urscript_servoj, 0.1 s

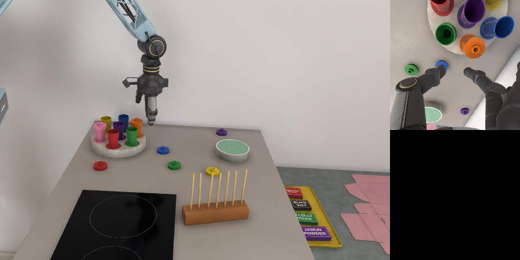R joints -23 36 -3 107 7 37 -75, 658 241 137, 0 5 -100, 0 100 5, 37, tips 0 -32 176, 30 123 158, 0 29 178, -30 124 157. Torso joints 662. Camera 452 -1009 687, 27 86 -43, 96 -27 7
servoj([-0.4041, 0.6210, -0.0527, 1.8677, 0.1267, 0.6427, -1.3063])
rq_move(192)
set_thumb([0.000, -0.032, 0.176])
set_index([0.030, 0.123, 0.158])
set_middle([0.000, 0.029, 0.178])
set_ring([-0.030, 0.124, 0.157])
set_torso([0.662])

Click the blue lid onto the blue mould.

servoj([-0.3313, 0.6721, -0.0349, 1.8191, 0.1322, 0.6406, -1.3674])
rq_move(191)
set_index([0.030, 0.124, 0.157])
